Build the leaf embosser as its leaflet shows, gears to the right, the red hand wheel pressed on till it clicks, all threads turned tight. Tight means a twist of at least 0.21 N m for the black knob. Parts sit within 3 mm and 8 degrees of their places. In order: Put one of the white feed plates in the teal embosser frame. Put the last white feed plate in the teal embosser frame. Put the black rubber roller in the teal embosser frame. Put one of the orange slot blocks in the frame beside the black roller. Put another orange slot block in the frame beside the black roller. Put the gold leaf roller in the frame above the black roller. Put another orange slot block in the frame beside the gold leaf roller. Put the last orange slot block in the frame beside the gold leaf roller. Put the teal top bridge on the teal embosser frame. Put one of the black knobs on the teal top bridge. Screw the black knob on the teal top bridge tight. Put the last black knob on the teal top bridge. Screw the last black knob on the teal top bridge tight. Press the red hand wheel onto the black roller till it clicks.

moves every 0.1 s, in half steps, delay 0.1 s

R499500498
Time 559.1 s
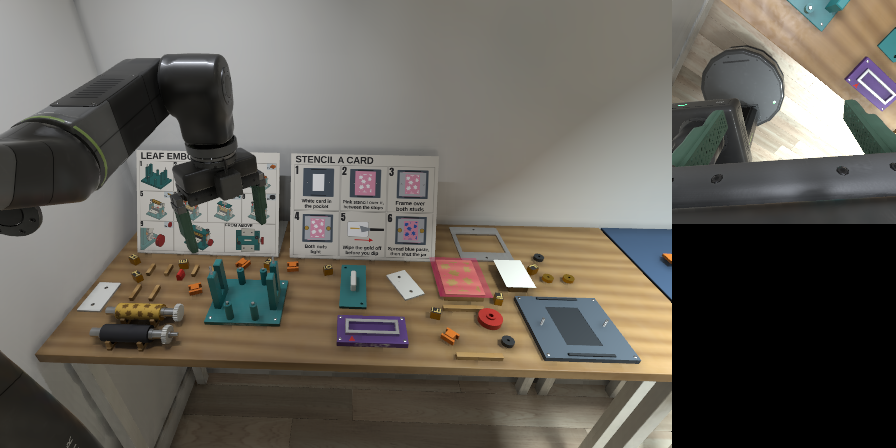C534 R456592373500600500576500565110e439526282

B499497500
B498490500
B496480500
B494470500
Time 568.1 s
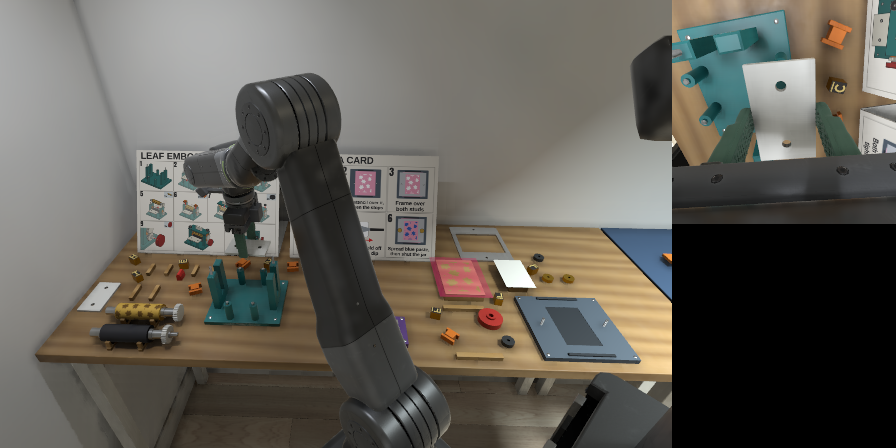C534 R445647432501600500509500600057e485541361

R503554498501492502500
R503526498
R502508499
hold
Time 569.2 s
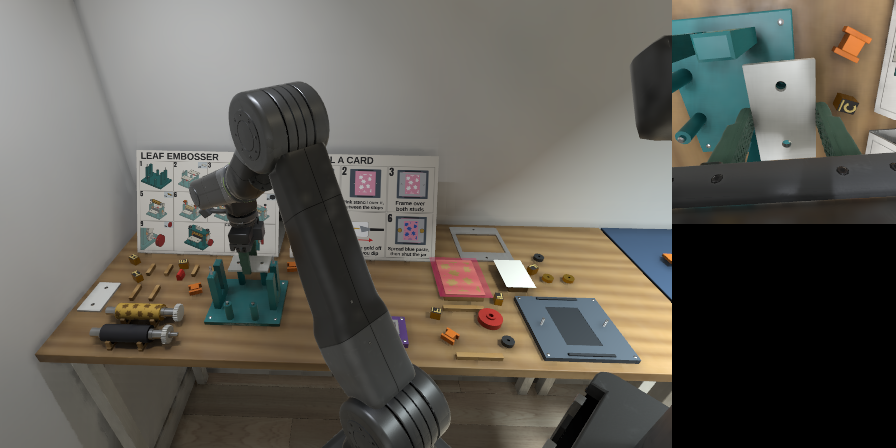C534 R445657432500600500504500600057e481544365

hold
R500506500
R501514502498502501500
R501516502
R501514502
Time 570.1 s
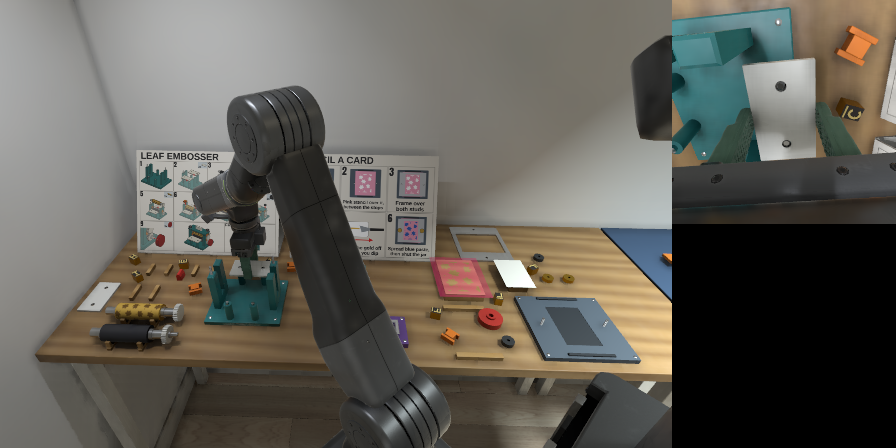C534 R445662432500600500505500600057e479546368

hold
hold
R502500499500500500510
R502500499500500500509
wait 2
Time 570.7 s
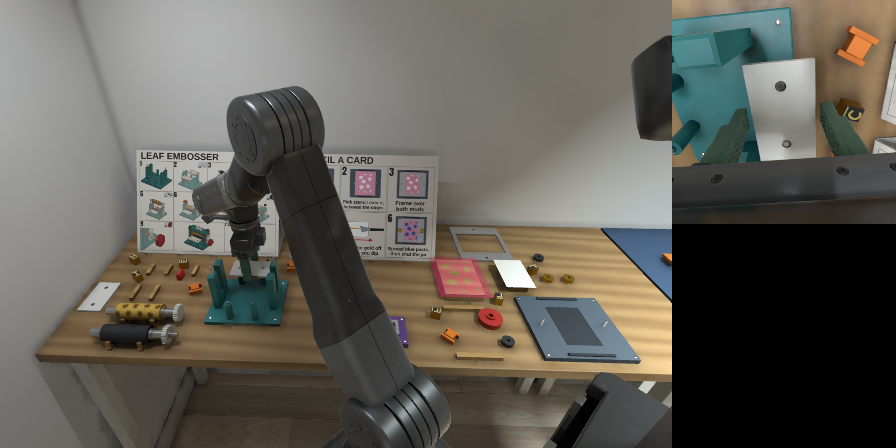C534 R445662432500600500505500600067e479546368

hold
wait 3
R501462497
R499424498501500502500
R496402498502500503500
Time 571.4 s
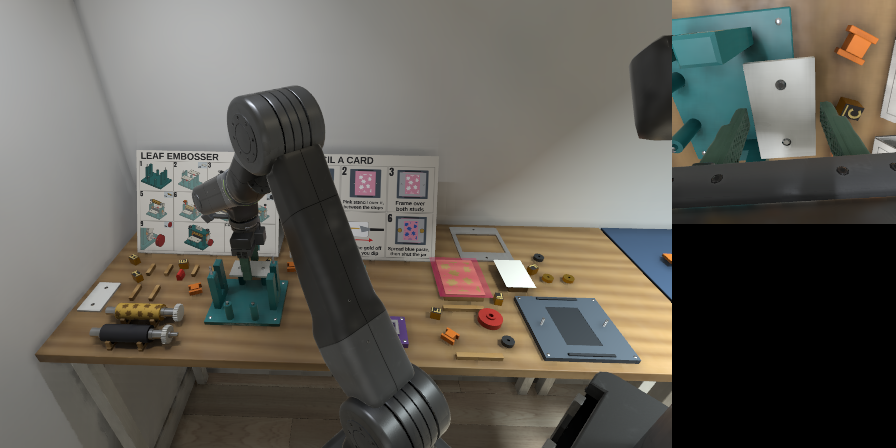C534 R445659432500600499505501600066e480545367

R487400498500500504540
R456416496500500504540
R423444492500500504540
R401474486499500505540
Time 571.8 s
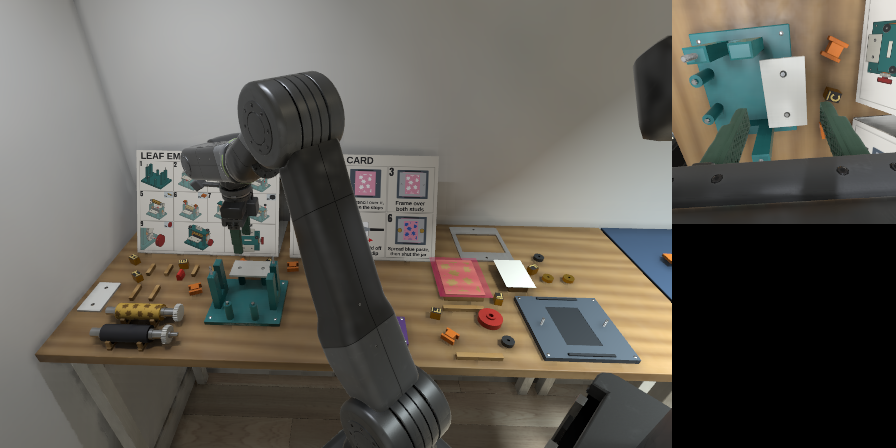C534 R438637432496600501505500600067e483540359

R394496486499500505534
R392506487
R392508487500500504500
R392508487501500506500
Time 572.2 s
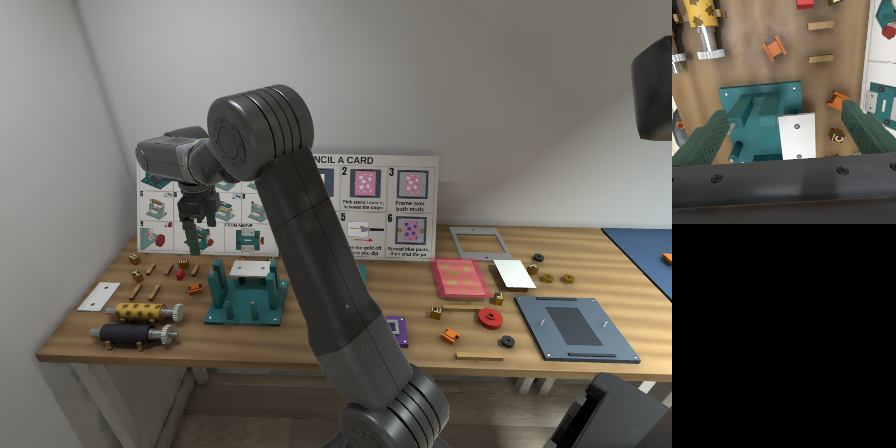C534 R415636429494600500505500600106e471547361

R392508487501500506500
R391506488501500506500
R392506487500500507500
R393508489
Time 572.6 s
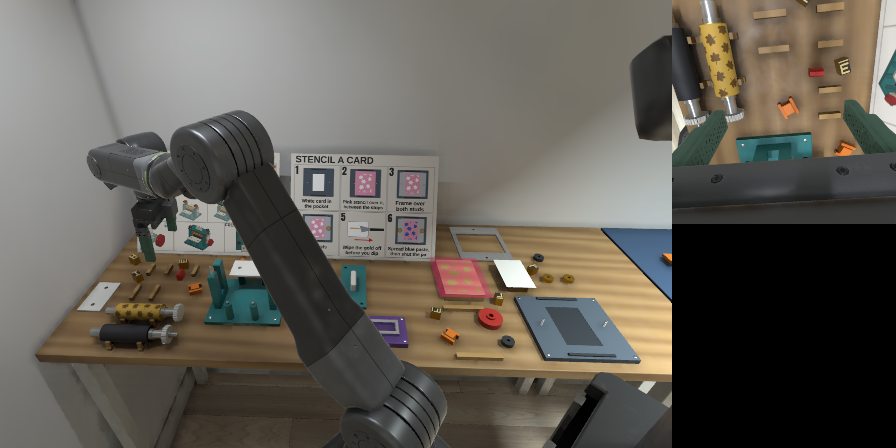C534 R393638427490600501505500600110e461554362

R393508489500500504500
R392508487501502506500
R395512488500502507500
R401528489500500507500
